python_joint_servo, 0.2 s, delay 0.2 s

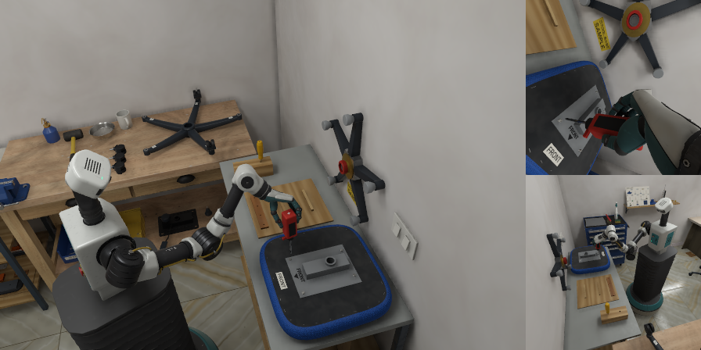R joints 60 -11 86 -44 -104 -24, 576 -276 260, -11 -56 -82, 99 -15 -3, 36, tips 15 20 124, 21 71 125, 4 71 125, -12 70 122, -28 69 109. Torso joints 328. Base. Camera -18 -1116 1337, 40 66 -64, 82 -56 -7
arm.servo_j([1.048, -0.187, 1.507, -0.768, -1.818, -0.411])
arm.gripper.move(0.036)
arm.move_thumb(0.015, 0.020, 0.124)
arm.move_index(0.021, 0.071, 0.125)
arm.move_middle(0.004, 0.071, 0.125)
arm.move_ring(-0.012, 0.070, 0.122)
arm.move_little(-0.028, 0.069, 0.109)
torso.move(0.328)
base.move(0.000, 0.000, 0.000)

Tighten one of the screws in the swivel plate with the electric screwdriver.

arm.servo_j([1.028, -0.184, 1.516, -0.784, -1.818, -0.390])
arm.gripper.move(0.021)
arm.move_thumb(0.014, 0.059, 0.109)
arm.move_index(0.020, 0.050, 0.119)
arm.move_middle(0.004, 0.059, 0.121)
arm.move_ring(-0.012, 0.064, 0.120)
arm.move_little(-0.027, 0.066, 0.109)
